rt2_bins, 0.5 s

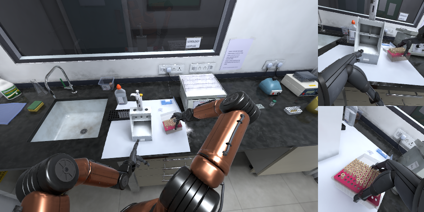R 337 -580 65, 17 25 -95, 79 -62 -2, 81, tips 13 -10 103, 18 82 106, 3 89 105, -11 89 102. L 324 -296 81, -34 -78 -53, -92 40 0, 81, tips -3 23 95, 23 -124 78, 3 -129 86, -14 -117 87. Camera 33 -63 813, 46 -54 -70, -76 -65 0

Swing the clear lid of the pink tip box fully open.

0 185 102 127 128 129 158 39 127 128 128 128 128 128 128 128 128 128 128 128 128 128 128 128 128 128 0 128 128 128 128 128 128 128 128 128 128 128 128
